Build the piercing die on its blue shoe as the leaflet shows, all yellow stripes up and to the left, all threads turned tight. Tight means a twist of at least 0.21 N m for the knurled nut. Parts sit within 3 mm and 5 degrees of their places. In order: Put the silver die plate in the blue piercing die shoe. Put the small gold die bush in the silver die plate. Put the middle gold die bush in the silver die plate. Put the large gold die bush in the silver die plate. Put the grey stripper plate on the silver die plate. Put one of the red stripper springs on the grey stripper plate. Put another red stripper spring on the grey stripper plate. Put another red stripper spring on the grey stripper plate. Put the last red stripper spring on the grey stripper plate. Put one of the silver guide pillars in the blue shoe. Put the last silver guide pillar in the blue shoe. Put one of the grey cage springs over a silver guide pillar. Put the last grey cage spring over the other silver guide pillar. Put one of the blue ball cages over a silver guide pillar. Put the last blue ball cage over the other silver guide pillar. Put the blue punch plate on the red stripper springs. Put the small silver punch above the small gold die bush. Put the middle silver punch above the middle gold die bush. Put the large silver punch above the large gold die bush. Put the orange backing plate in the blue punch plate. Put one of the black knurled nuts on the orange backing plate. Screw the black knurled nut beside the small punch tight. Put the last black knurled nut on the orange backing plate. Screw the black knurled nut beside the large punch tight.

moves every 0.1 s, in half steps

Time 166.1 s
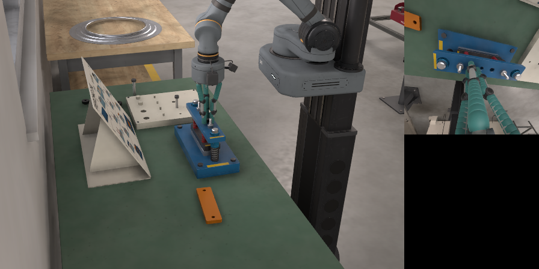C529 R504682608500600499405500532014e539561611

hold
hold
R500490500
R500474500
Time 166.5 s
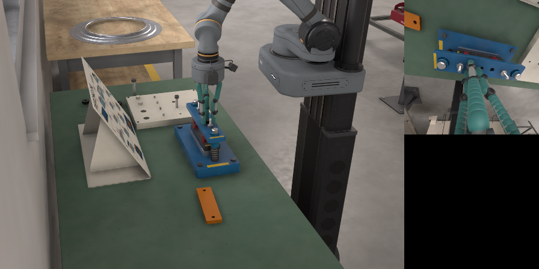C529 R504682608500600499405500532020e540561611

R495456514
R490442535
R478450561500502500507
R468474584
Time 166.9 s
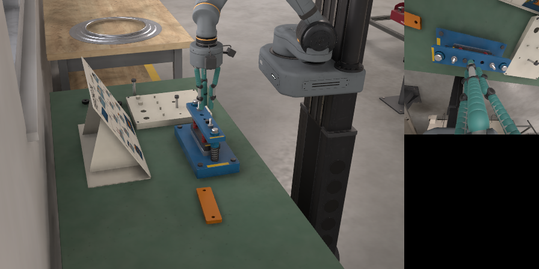C529 R502671615499600500405499533020e544555614

R463496600500504498500
R461506604
R463508604502504500500e463518550
R465508602e465520550
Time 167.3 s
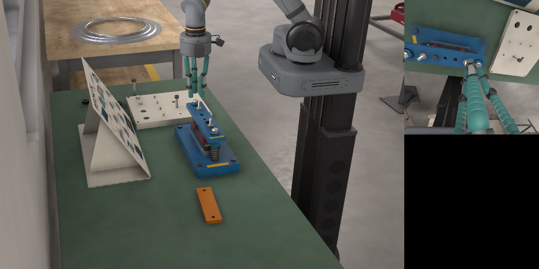C529 R494671638500600499406500535027e535557625

R465508602e458524553
R461510602500504500500
R461510604
R463510604502504502500
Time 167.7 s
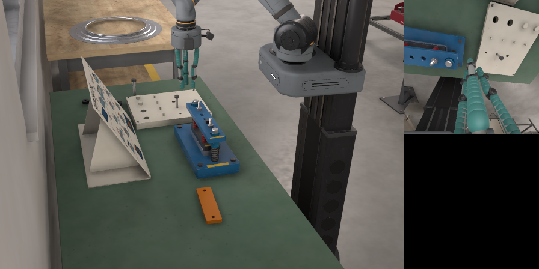C529 R486673660501600499407501537027e525563638

R465512600502504502500
R465518600
R466534590502502502500
R471558574
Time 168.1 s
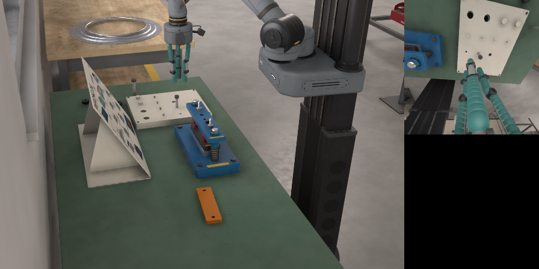C529 R479678682501600499408501539027e515570652

R480564551502502502500e473554540
R492552524
R498532504
R500514498
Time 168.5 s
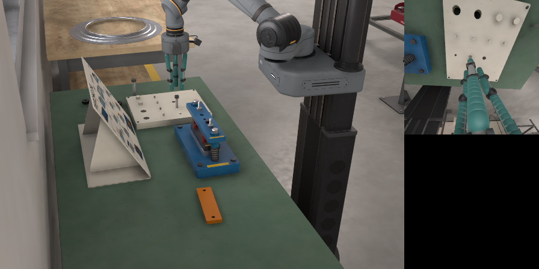C529 R476689689500600500408500540027e510579658

hold
hold
hold
R500508500500502500500
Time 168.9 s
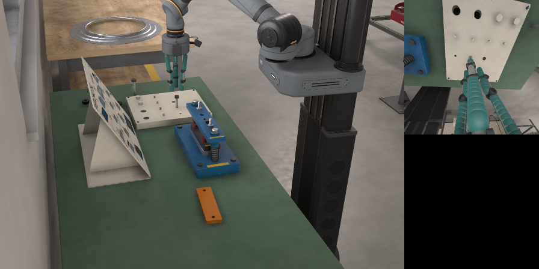C529 R476689689500600500408500540027e511579658

R500518500
R498530500
R498536500
R500532500
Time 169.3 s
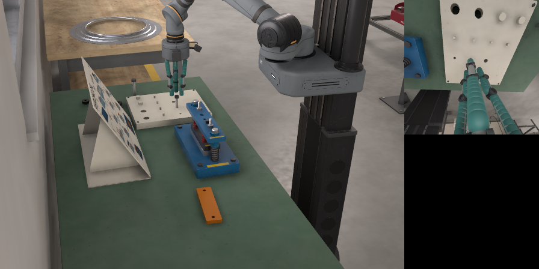C529 R476695689500600500409500541027e509583659

R500522502500500500485
R500512500
R500506500
hold
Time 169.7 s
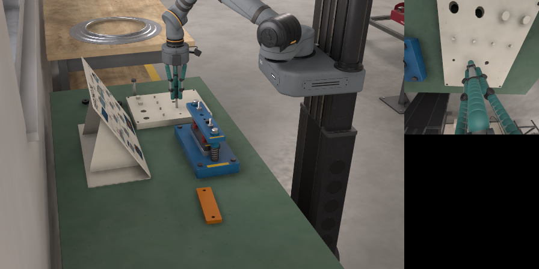C529 R476698689500600500409500541017e508585660

hold
R502492500
R500480500500500500494
R500472500
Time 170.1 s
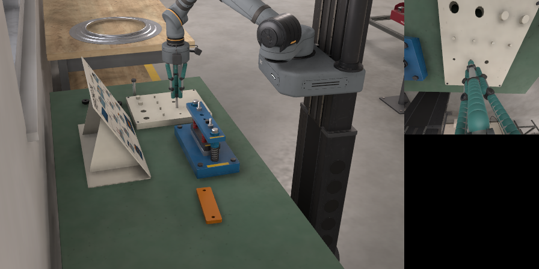C529 R476696689500600500409500541016e509583660

R500468500
R500466500
R500460500
R504438494
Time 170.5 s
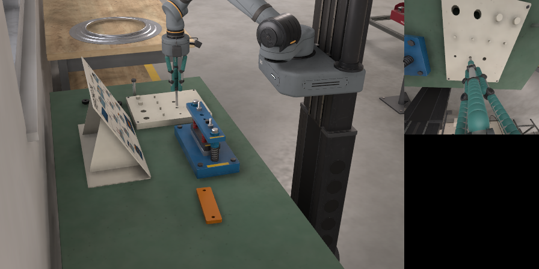C529 R476689689500600500409500541016e511578658

R513418485
R532416468
R549430451
R561450436e564454446
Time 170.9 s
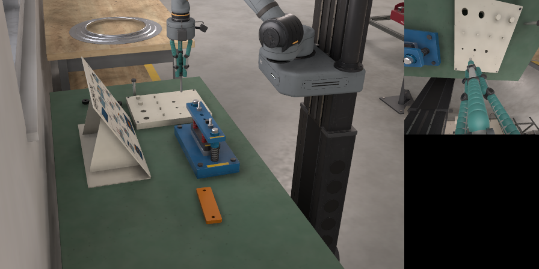C529 R481673684499600500409499541016e520565650

R569470427
R570482419
R564484412
R552486407
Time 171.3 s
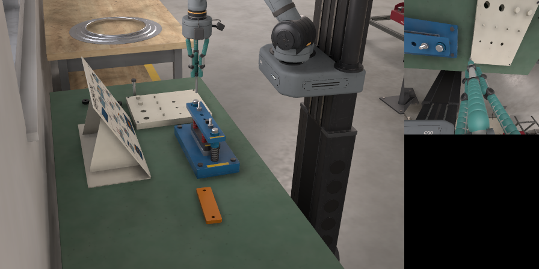C529 R497666665499600501409498540016e535556637

R543486401
R531486396
R519486395
R507486392
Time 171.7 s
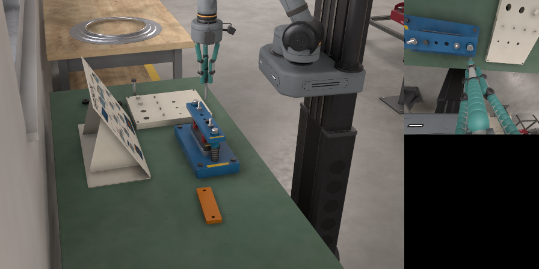C529 R504663643499600501409499541016e545551625

R497488392
R493494395
R493502401
R495514429
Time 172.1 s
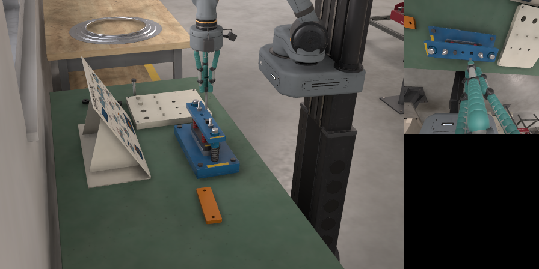C529 R503662622500600501409500541016e548550615

R497520462
R499514486
hold
R500500500
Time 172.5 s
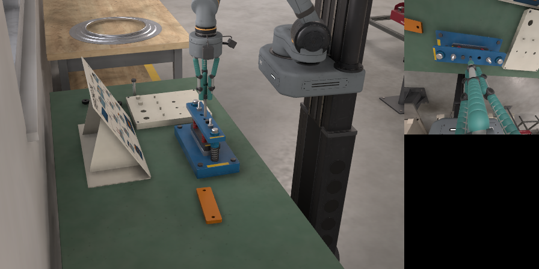C529 R502665615500600500409500541016e547552614

Re506508502
hold
hold
hold
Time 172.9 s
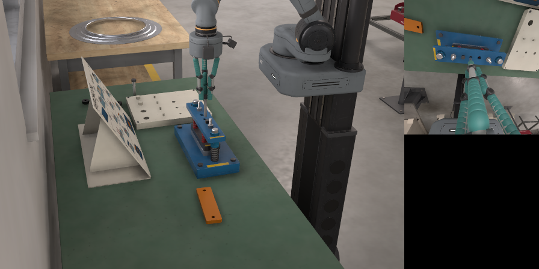C529 R502665615500600500409500541016e547553614

R498502500
R498504502
R498506502
R498510502
